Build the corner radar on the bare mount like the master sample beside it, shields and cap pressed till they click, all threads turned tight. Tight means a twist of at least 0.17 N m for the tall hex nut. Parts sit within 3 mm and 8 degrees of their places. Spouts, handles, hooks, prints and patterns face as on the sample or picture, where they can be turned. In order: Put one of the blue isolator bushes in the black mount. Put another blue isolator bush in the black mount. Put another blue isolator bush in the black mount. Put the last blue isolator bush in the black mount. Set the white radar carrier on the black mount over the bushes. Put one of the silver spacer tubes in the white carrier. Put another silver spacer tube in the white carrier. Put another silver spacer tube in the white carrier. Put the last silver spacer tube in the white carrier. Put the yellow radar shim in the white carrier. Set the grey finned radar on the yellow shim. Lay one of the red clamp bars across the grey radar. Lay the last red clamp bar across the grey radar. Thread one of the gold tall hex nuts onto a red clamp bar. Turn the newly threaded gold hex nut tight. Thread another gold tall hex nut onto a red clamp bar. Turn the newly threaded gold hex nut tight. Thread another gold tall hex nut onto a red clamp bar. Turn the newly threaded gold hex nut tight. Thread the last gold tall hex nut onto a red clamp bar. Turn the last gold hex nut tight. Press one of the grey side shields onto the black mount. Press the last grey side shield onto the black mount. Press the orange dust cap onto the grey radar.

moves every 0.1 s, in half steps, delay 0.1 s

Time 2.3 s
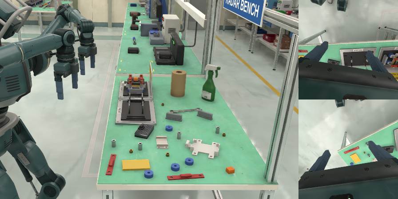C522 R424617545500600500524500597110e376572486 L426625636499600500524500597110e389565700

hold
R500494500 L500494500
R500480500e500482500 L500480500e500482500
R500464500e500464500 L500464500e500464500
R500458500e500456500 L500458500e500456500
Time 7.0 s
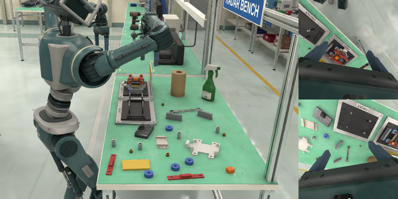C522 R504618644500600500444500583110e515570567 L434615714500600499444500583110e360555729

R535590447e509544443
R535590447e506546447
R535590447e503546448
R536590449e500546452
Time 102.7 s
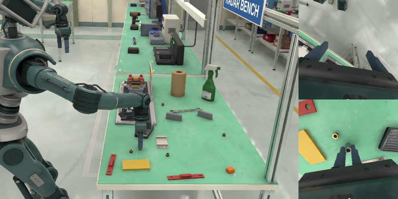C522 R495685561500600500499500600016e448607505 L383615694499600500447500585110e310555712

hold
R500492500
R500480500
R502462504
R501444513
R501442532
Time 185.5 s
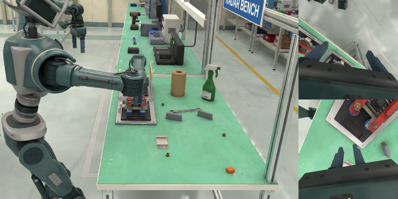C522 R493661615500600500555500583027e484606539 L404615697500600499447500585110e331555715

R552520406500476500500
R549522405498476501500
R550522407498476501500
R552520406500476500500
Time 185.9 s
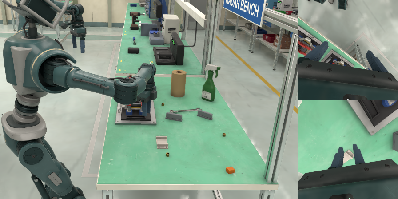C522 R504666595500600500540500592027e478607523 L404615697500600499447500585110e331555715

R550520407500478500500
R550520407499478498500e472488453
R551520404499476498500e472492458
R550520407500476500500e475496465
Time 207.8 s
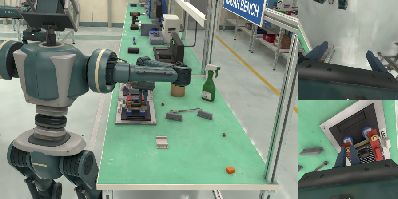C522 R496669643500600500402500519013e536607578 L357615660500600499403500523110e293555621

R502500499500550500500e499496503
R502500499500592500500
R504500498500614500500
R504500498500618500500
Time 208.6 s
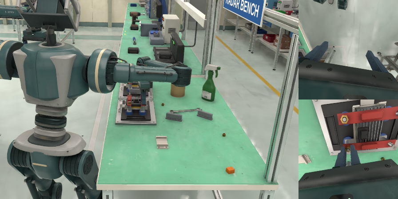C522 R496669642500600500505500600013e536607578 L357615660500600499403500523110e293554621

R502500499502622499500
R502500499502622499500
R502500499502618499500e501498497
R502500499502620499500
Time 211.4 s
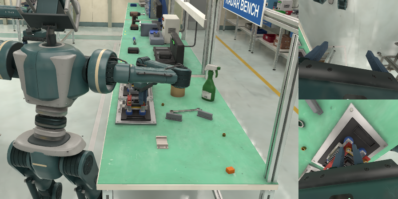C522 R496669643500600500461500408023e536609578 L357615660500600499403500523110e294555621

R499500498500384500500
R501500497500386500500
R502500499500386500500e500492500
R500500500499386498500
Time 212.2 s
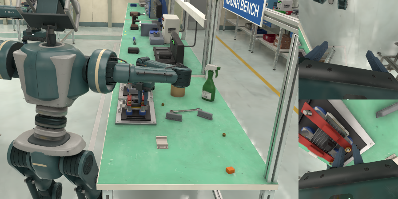C522 R496669642500600500595500470023e536608578 L357615660500600499403500523110e293555621

hold
R500500500500496500500
hold
R500500500500500500477
hold
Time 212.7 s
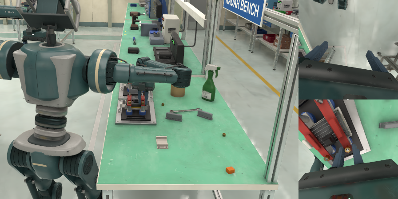C522 R496669642500600500598500481022e536608578 L357615660500600499403500523110e293555621

hold
hold
R503500501500506500500
R503500501500536500500
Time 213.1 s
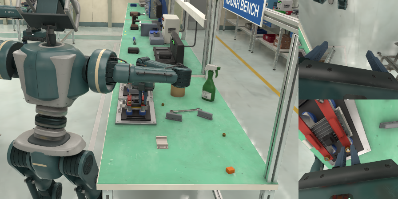C522 R496669642500600500598500479013e536608578 L357615660500600499403500523110e293555621

R501500502500568500500
R501500502500586500500e502494499
R501500502502588499500
R503500501502590499500
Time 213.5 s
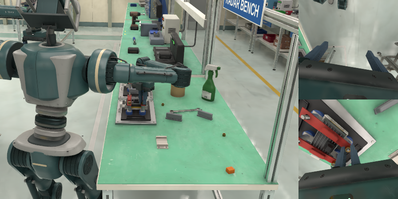C522 R496669642500600500573500431013e536608578 L357615660500600499403500523110e293555621

R503500501502586499500
R503500501500554500500
hold
hold
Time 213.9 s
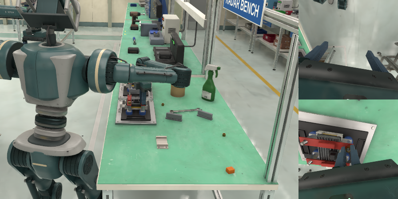C522 R495669642500600500540500408013e536609578 L357615660500600499403500523110e293555621

hold
R503500501502540499500
R503500501502578499500
R503500501500594500500
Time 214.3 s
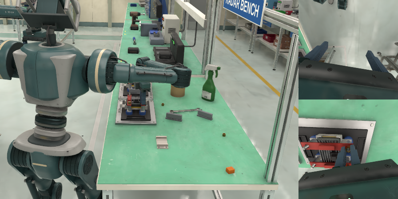C522 R495669642500600500514500401013e536609578 L357615660500600499403500523110e293555621

R503500501500596500500
R503500501500600500500e502494499
R503500501502596499500
R503500501502562499500
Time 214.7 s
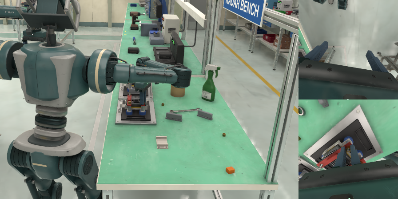C522 R496669642500600500450500414015e536608578 L357615660500600499403500523110e294555621

R501500502500526500500
hold
hold
R501500502500502500513
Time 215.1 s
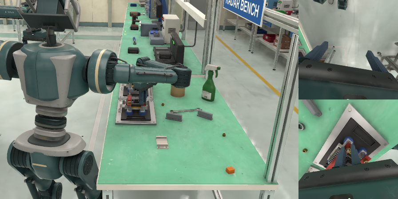C522 R496669642500600500441500419015e536609578 L357615660500600499403500523110e294555621

hold
hold
R498500501
R498498501
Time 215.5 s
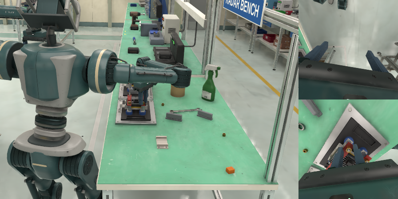C522 R496669643500600500440500420028e536609578 L357615660500600499403500523110e294555621

R500490500
R501478502500498500500
R509464509500490500500
R516456521500480500500
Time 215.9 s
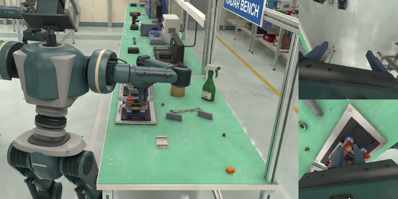C522 R496665644500600500443500418028e536608579 L357615660500600499403500523110e294555621

R529472540500466500500
R537494553500454500500
R547512564500446500500
R554520575500438500500
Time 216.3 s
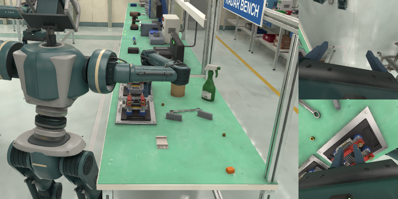C522 R504662654500600500470500405028e534608584 L357615660500600499403500523110e294555621

R557524577500434500500
R557524577502432499500
R556522575502434499500
R548522568500442500500
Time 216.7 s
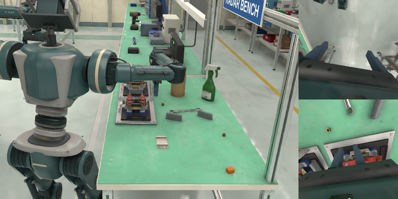C522 R516667670499600500518500402028e530610595 L357615660500600499403500523110e294555621

R540524554502450499500
R530530541502458499500
R517530523502470499500
R506526508502480499500
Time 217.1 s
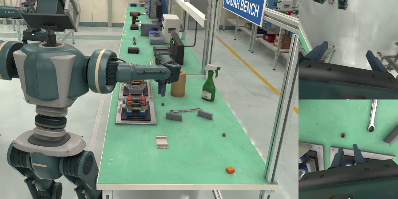C522 R522673679499600500547500412028e526612603 L357615660500600499403500523110e294555621

R503516501501488497500
hold
R498500501500500500500
hold
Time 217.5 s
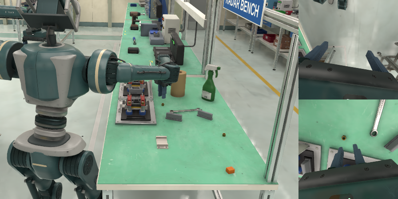C522 R522675679500600500551500414028e526613603 L357615660500600499403500523110e294555621

R501502502
R502508504500498500500
R504518509500496500500
R507534516500492500500
R510546522500490500500
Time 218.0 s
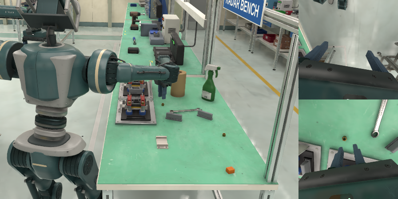C522 R523677681500600500553500415028e524614606 L357615660500600499403500523110e294555621

R508548518
R506542513
R503532507
R501524502
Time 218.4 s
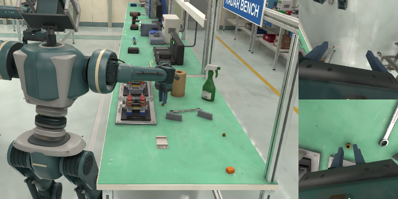C522 R524687684500600500556500417028e520618610 L357615660500600499403500523110e294555621

R500512500
hold
hold
R502500499500500500472
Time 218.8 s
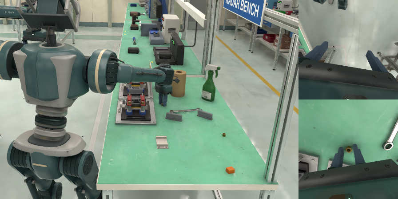C522 R524689684500600500556500417028e520619610 L357615660500600499403500523110e294555621

hold
hold
hold
hold
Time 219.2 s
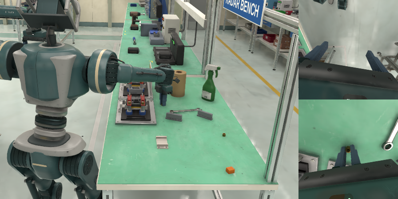C522 R525689684500600500556500417013e520619610 L357615660500600499403500523110e294555621

hold
R500498500
R500488500
R500474500500494500500
R500456500500472500500
R498444501500450500500
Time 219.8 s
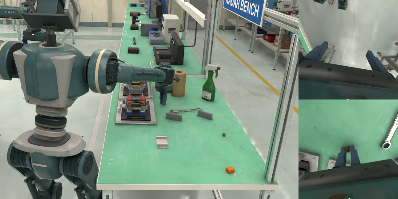C522 R525686684500600500560500420013e521617609 L357615660500600499403500523110e294555621

R497440499500436500500
R495440498500432500500
R484444494500430500500
R473452488498428501500e510474489
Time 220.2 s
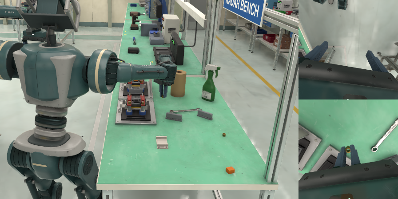C522 R524673684500600500589500455013e523611607 L357615660500600499403500523110e294555621

R461464482498428501500e511478486
R451476478500430500500
R445488476500430500500
R444490477500430500500
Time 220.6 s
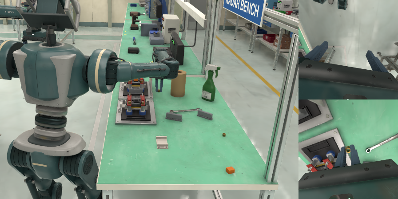C522 R515666680500600500600500506013e526608604 L357615660500600499403500523110e294555621

R444490477498430501500
R445490476498430501500
R445490476498430501500
R446490478500432500500
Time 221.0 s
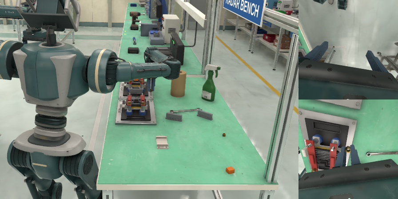C522 R503664675500600500584500555013e527608602 L357615660500600499403500523110e293555621

R457490482500446500500
R470494487500460500500
R484498494499480503500
R495500498
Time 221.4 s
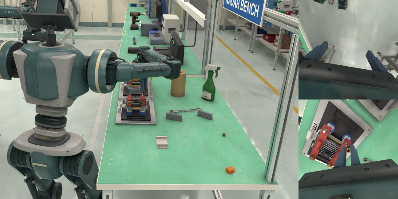C522 R495662671500600500559500581013e527607602 L357615660500600499403500523110e293555621

R500500500500500500500
hold
hold
hold
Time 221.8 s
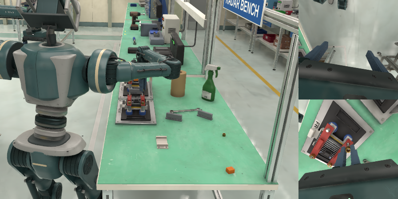C522 R495662672500600500558500581013e527607602 L357615660500600499403500523110e293555621

hold
R501500502
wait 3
R499508498
R497518499
R497524499
R498522501
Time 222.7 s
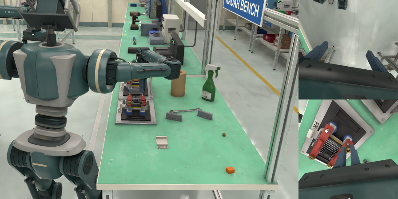C522 R495665671500600500558500581013e527609602 L357615660500600499403500523110e293555621

R500520500
R500516500
R500510500
hold
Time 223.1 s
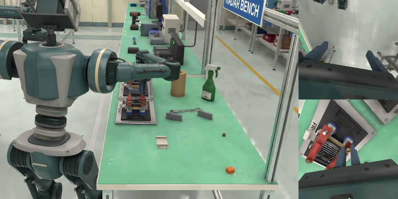C522 R494668671500600500558500581013e527610602 L357615660500600499403500523110e293555621

hold
R501502502501546502500
R503502501501594502500
R503502501500614500500e500500500
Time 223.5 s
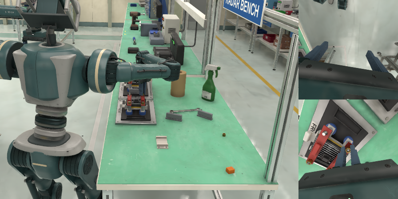C522 R494668671499600500574500567013e527610602 L357615660500600499403500523110e293555621

R503502501500616500500
R503502501500616500500
R503502501500616500500
R503502501500616500500
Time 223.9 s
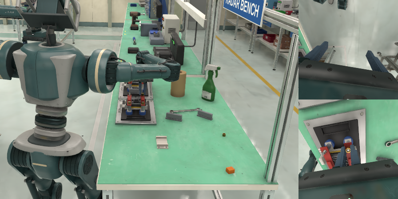C522 R494669671500600500599500489013e527611602 L357615660500600499403500523110e293555621

R503502501500616500500
R503502501500616500500e500500500
R503502501500616500500
R503502501500616500500
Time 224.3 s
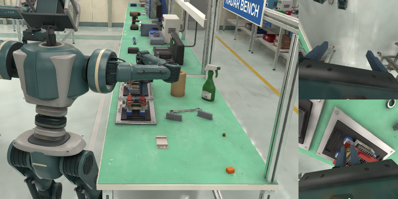C522 R495669671500600500559500419013e527611602 L357615660500600499403500523110e293555621

R503502501500616500500
R503502501500616500500
R503502501500616500500
R503502501500616500500e500502500
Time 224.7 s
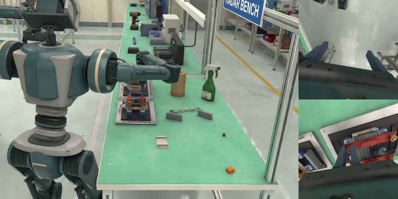C522 R495669671500600500478500402013e526613602 L357615660500600499403500523110e293555621

R503502501500608500500
R503502501500568500500
R503502501500526500500
hold
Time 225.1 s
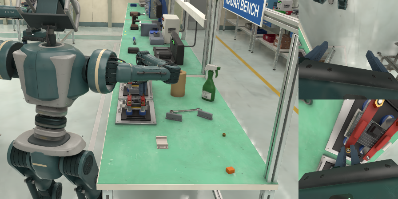C522 R495669671500600500426500433013e526613602 L357615660500600499403500523110e293555621

hold
R503502501500500500510
hold
hold
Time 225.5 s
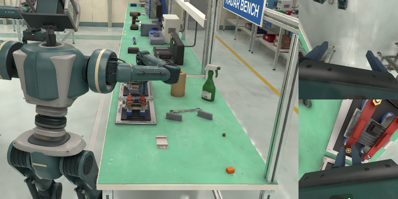C522 R495669671500600500425500433023e526613602 L357615660500600499403500523110e294555621

hold
R500498500500492500500
R500498500500452500500
R501500502500408500500
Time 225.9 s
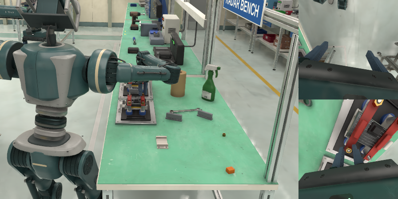C522 R495669671500600500435500424023e526613602 L357615660500600499403500523110e294555621

R500500500500384500500
R500500500500382500500
R500500500500382500500e501488502
R501500502500380500500
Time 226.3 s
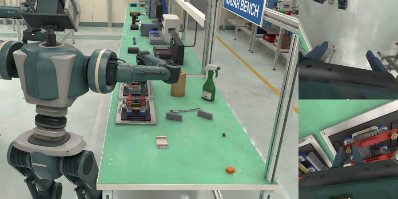C522 R495669671500600500514500401023e527612602 L357615660500600499403500523110e294555621

R499500503500378500500
R498500501500380500500
R498500501500380500500
R500500500500380500500
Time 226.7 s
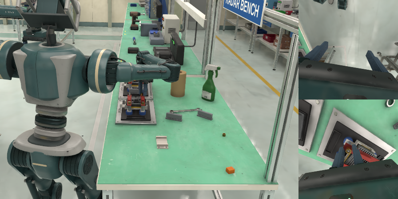C522 R495669672500600500585500448023e526611602 L357615660500600499403500523110e293555621

R500500500501382502500
R500500500501382502500
R499500498500378500500
R497500499500378500500e501488502
